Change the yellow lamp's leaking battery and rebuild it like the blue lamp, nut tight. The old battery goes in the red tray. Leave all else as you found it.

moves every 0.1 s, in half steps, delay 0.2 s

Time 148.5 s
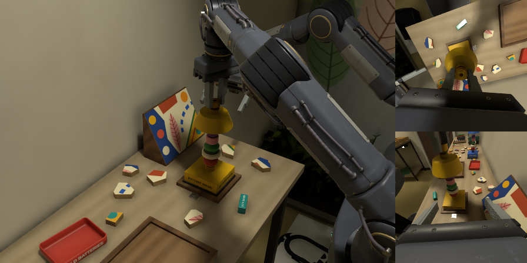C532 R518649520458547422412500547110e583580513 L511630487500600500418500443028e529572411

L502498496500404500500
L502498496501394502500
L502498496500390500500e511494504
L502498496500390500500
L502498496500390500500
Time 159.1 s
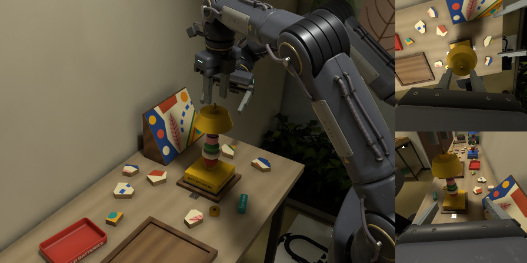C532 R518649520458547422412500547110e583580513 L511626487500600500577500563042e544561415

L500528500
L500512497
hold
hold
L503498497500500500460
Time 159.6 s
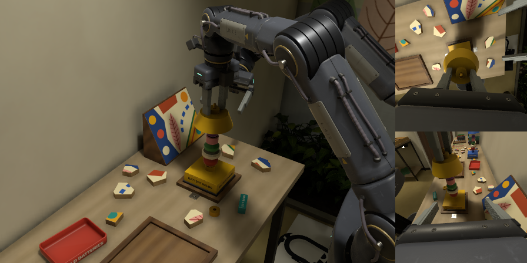C532 R518649520459547422412500547110e584580513 L511634487500600500577500563042e543563416

L503498497500500500460
L502498499500500500460
L500498497
hold
L500500497500500500471
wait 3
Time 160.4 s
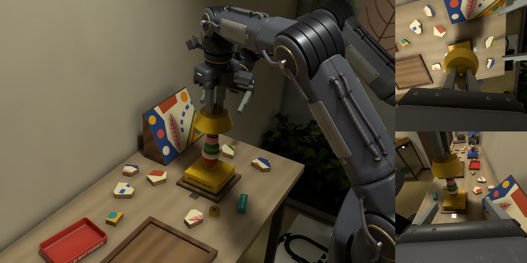C532 R518649520459547422412500547110e583580513 L511634487500600500577500563024e543563416

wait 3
L503484497
L503464497
L502436499
L506422498
L527434495
L550458491
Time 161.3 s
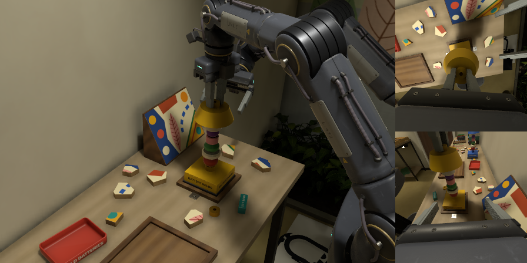C532 R518649520459547422412500547110e584580513 L511625487500600500577500564024e545562416

L577486489
L599506486
L607520487
L602530487
L590550489
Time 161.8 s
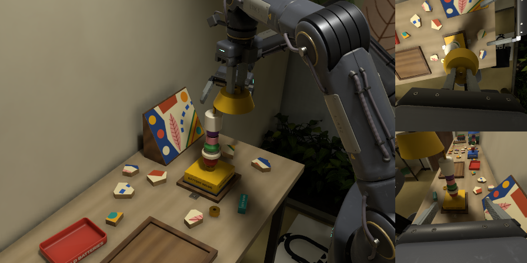C532 R518649520459547422412500547110e583580513 L529619485500600500577500563024e553554409

L573570490
L549590492
L526600493
L510604497
L503606497
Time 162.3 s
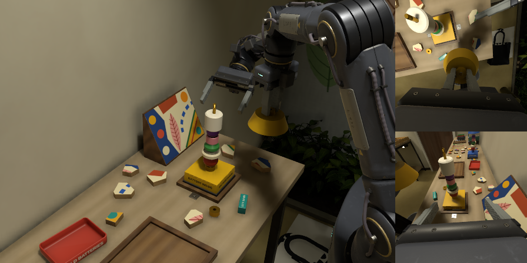C532 R518649520459547422412500547110e583580513 L548637483500600500577500563024e556553410

L502604499
L500606497e477536544
L499602498
L500600497
L502578499
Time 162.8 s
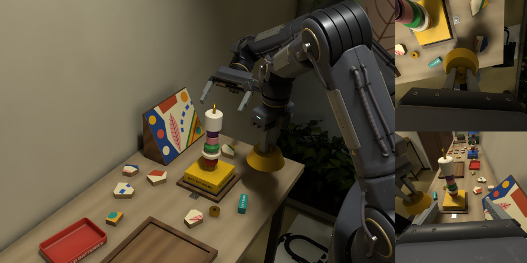C532 R518649520458547422412500547110e583580513 L548665483500600500577500564024e552561422

L500556497
L500532497
L500522497500500500518
L502510499
hold
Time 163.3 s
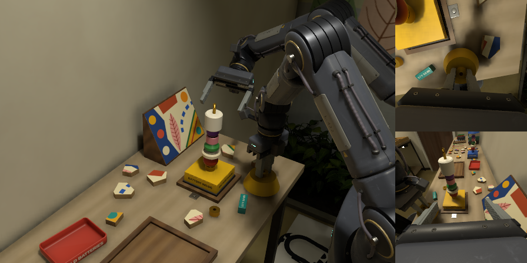C532 R518649520458547422412500547110e583580513 L548682483500600500577500563024e550567428

hold
hold
hold
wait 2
R501506489 L500484497
R500516476502502499500 L500464497501500502503
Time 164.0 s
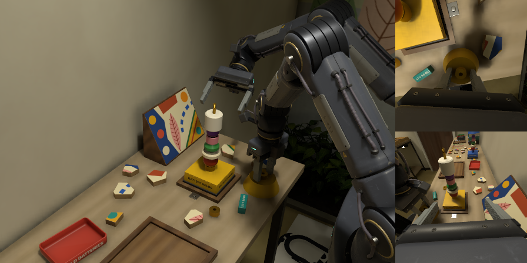C532 R518649520459547422412500547110e583580513 L548683483500600500577500563042e550567429

R498530457506504498500 L500436497
R496542443507504496500 L500412497500500500508
R495552430507506496500 L502398499
R494556426507506496500 L502394499500500500504
R497554429507506496500 L503394497
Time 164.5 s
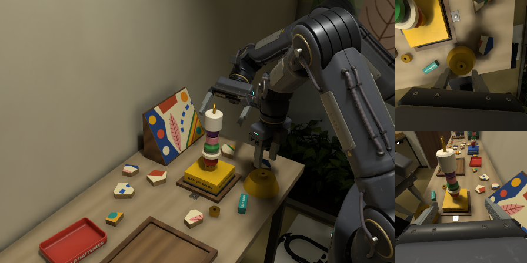C532 R517659509457551425413500550110e581578507 L548666483500600500577500563050e553560420

R497552434506506495500 L500392497500500500504
R497538453505504496500 L496396498
R498522470504502499500 L489398499500500500504
R501510486 L470404502
L449420505
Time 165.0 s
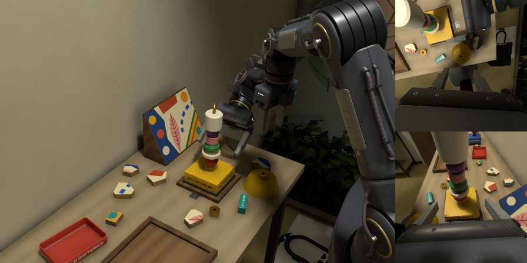C532 R516670495456556430416500553110e578577501 L547638483500600501577500564062e556552409

R502498499 L424444507
L407464508
L400482509
L397492509
L409504507
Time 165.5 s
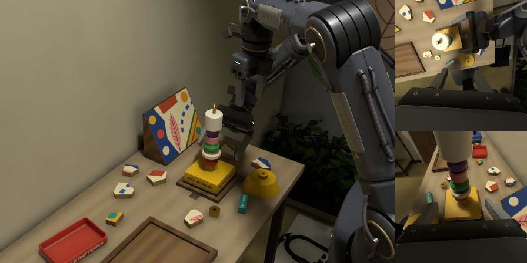C532 R516670494455556430416500554110e578577501 L527624486500600501577500563062e551556411

L429518506
L459542504
L483562502
L497568497
L500564497
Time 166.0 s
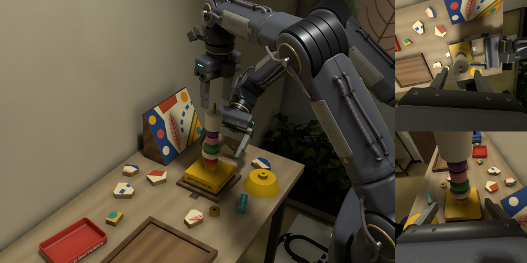C532 R516670494455556430416500554110e578577501 L511632487500600500577500563062e544563416

L502546499
L502530499
L502512499
hold
hold
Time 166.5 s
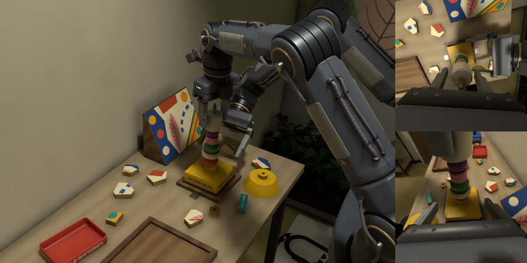C532 R516670494455556430416500554110e578577501 L511643487500600500577500563062e542564417

L502498499500500500460
L502498499500500500460
L502498499500500500460
hold
L502498499500500500460
L502498499500500500490
L503498497500500500490
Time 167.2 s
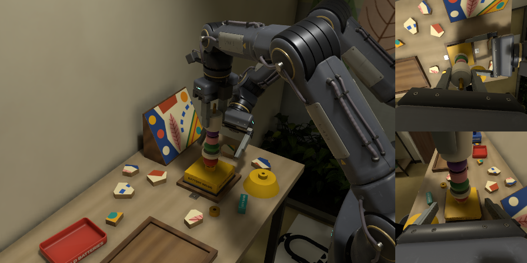C532 R516670494455556430416500554110e578577501 L511643487500600500577500564043e542565417

L503498497500500500490
hold
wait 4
R495506488 L500484497
R487514479 L500464497
R481520469 L502438499
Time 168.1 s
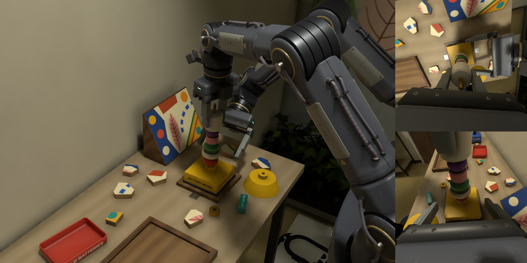C532 R515671494455556430416500554110e577577500 L511642487500600500577500564043e542564417

R479526466 L502422499
R480528464 L500416497
R484530472 L496424493
R491528484 L478452477
R495528491 L458480460
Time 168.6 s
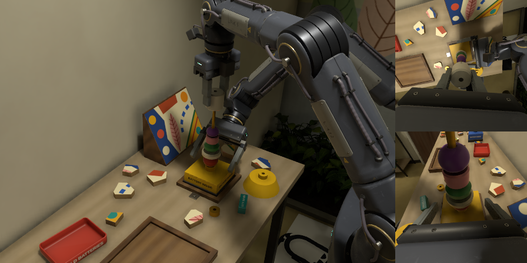C532 R511677486456556430415500553110e574581498 L511626487500600500577500563043e544562416

R499526496 L439504444
R500522497500500497460 L427514436
R502512499502502499460 L426528435
R502504499500500500460 L430542436
L444562450e465518475
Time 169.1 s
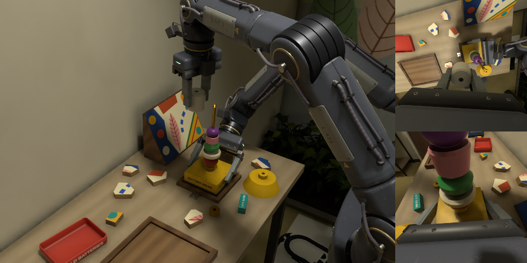C532 R509684485456556430416501554110e570586498 L495625473500600500577500564043e539562408

R503498500500500500460 L458582460
R503498500500500500490 L475596477
R503498500500500500490 L492600491
R503498500500500500490 L500606497
L502602499
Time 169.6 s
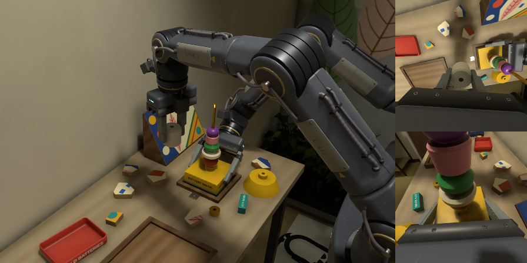C532 R509684485456556430416500554104e570586499 L485647465500600500577500563043e532567405

L503602500
L503606500
L502604499
L502594499
L502574499
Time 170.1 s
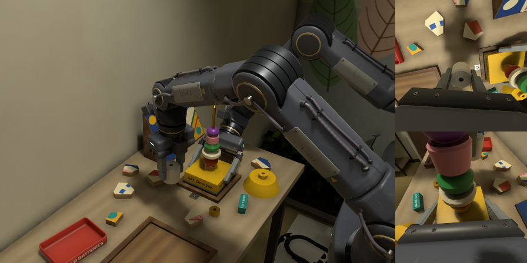C532 R509684485456556430416500554104e570586499 L485672465500600500577500564043e527574409

L502552499
L503532500
L501518502500500500519
L502508499
hold
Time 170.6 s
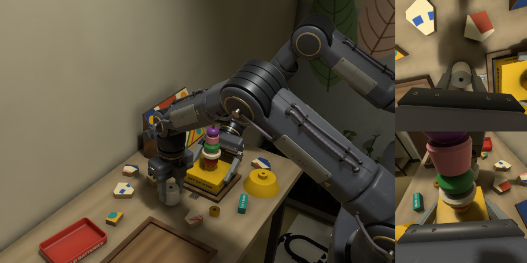C532 R509684485456556430416500554104e570586499 L485688465500600500577500564043e522583414

hold
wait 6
R501498502
hold
hold
R501488502 L503482500
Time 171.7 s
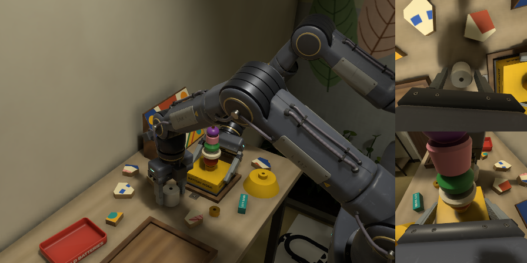C532 R509684485456556430416500553104e570586499 L485689465500600500577500564062e522583414

R503478500 L503466500
R503466500 L506454500
R502460499 L507452499501502502500
R502454499 L513460500507508502500
R502450499 L518472503511516501500
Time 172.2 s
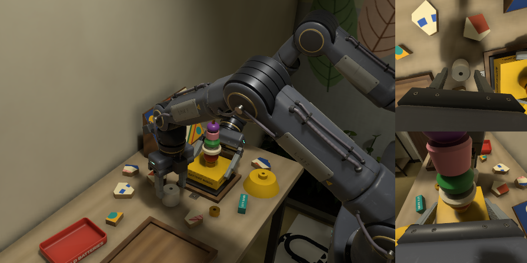C532 R509679485456556430416500554104e572582498 L485681465500600501577500563062e524579412

R502450499e514472485 L521482503516520500500
R502448499e514472485 L522486505517520501500
R503456500e514478488 L517490504517518501500
R503462500 L511494504517518501500
R502480499 L508496503517522501500
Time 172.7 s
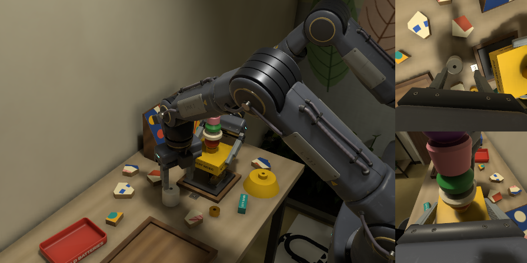C532 R509666485456556430416500554104e577574494 L490676466500599514587493550062e525573403

R500490500 L508494506520526502500
L510494505523528502500
L508496503524528500500
L508496503524528500500
L510496505524528500500
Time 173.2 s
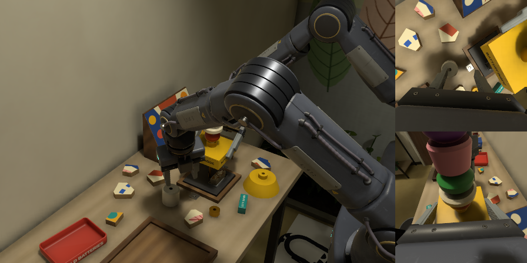C532 R509664485456556430416500554104e578573494 L492675468504595531596487527062e521575392

R503498500 L511494504524528500500
L511494504523528502500
L513496502523528502500
L515498503524528500500
L517498501525530502500
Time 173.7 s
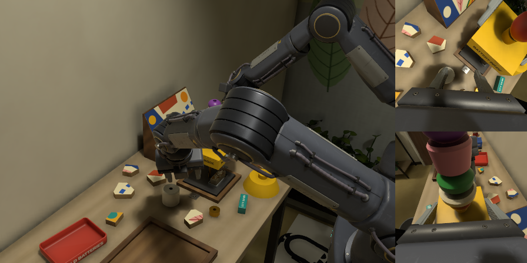C532 R509664485456556430416500554104e578573494 L494674469513587548599485499062e515581380

L518498503525528502494
L521498503523528502500
L524500500523528502483
L526500499523528502500
L530502498523528502486
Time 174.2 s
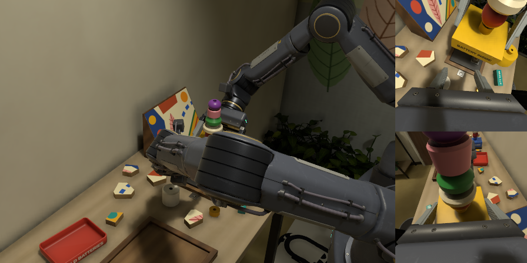C532 R509664485456556430416500554104e578573494 L499674469527575561595490470049e510593369

L533502498524528500500
L533504498521524500496
L527504498517518501500
L520502499511514501500
hold
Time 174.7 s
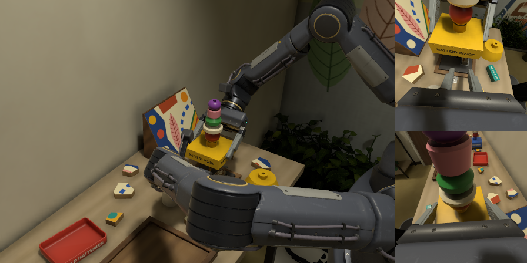C532 R509664485456556430416500554104e578573494 L506675469540563567586499449031e507606362

hold
L503498500
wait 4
L503500500
hold
hold
L503498500
hold
L507504505
L512518511
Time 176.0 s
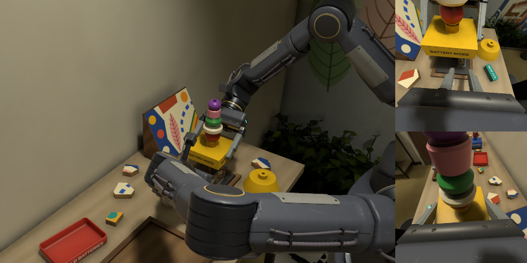C532 R509664485456556430416500554104e578573494 L507675469542561567584500446031e507608362

L518528521500500500497
L523532530
L523528533
L523520530
L519510528
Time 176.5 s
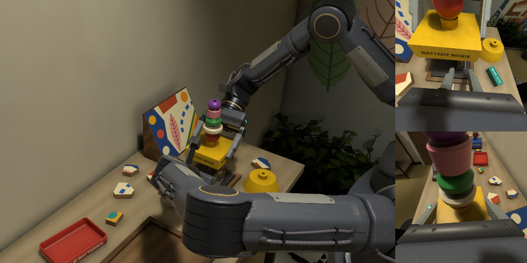C532 R509664485456556430416500554104e578573494 L511682475543561567584500446028e505612367

L519504526
L514500520
hold
hold
L502500499
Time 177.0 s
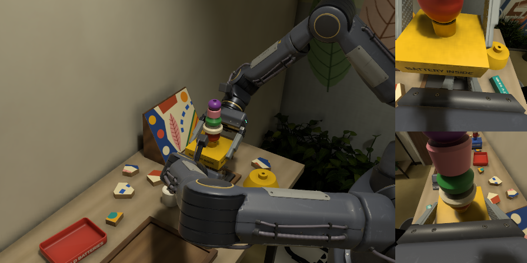C532 R509664485456556430416500554104e578573494 L515684480542561567584500446028e504613372

L502500499500500500484
hold
hold
L503498500
hold
hold
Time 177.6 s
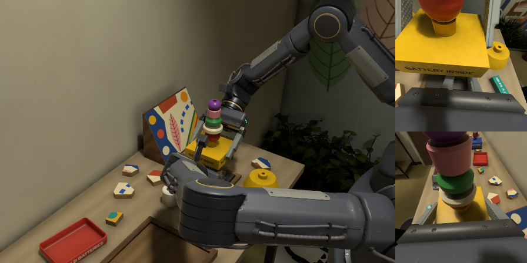C532 R509664485456556430416500554104e578573494 L515684480543561567584500446021e504613372

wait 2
L503486500500500500490
L500478497
L491476484
L480484464
L466486442
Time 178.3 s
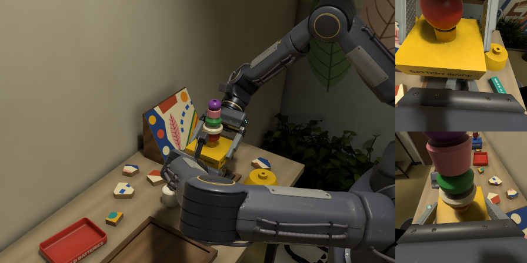C532 R509664485456556430416500554104e578573494 L514681479542562566584500446019e505611371

L458484433
L462484443500498500500
L470484462500494500500e508500464
L470484471500486500500e510494468
L461482470500476500500e514482464
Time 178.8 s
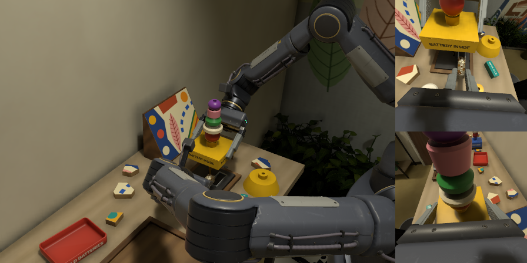C532 R509664485456556430416500554104e578573494 L504677465541561567585500448019e507609359

L450476464500468500500e519474460
L442472460500464500500e522474455
L435478458500466500500e521478461
L431482456501466502500e518484469
L444490466500474500500e515490474
